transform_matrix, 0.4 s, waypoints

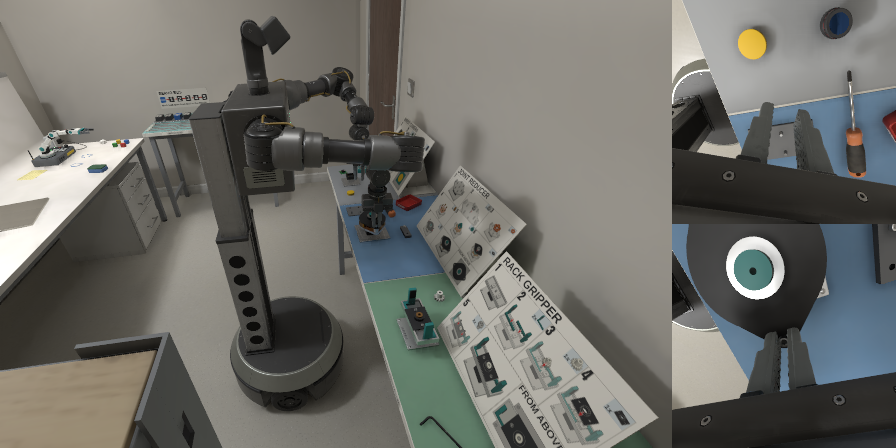R 424 -70 88, 0 0 -100, 100 -7 0, 9. L 420 286 116, 0 0 -100, 93 -37 0, 22. Base. Camera 167 -1154 818, 8 83 -55, 99 -12 -4
right matrix: 0.069 0.998 0.000 0.424 0.998 -0.069 0.003 -0.070 0.003 0.000 -1.000 0.088; gripper: 0.009
left matrix: 0.373 0.928 0.003 0.420 0.928 -0.373 -0.001 0.286 0.000 0.003 -1.000 0.116; gripper: 0.022
base: 0.000 0.000 0.000

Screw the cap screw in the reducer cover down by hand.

right matrix: 0.810 0.587 0.000 0.424 0.587 -0.810 -0.002 -0.071 -0.001 0.002 -1.000 0.088; gripper: 0.008
left matrix: 0.373 0.928 0.002 0.420 0.928 -0.373 -0.001 0.286 0.000 0.002 -1.000 0.116
